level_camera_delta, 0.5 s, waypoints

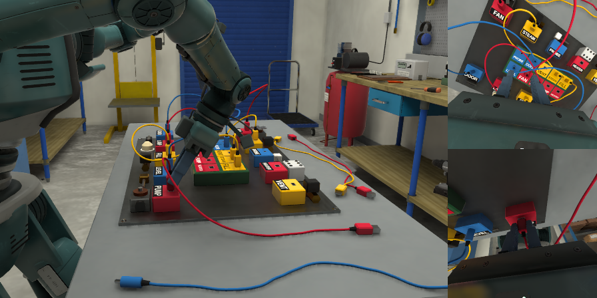R -94 269 745, -52 85 -7, 15 0 -99, 18. L -45 134 1089, 21 97 10, 43 0 -90, 36. Base. Camera 336, 0 27 96, 100 0 0

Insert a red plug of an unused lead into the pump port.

R498518502501500499482 L500500501500499500500 B500500500
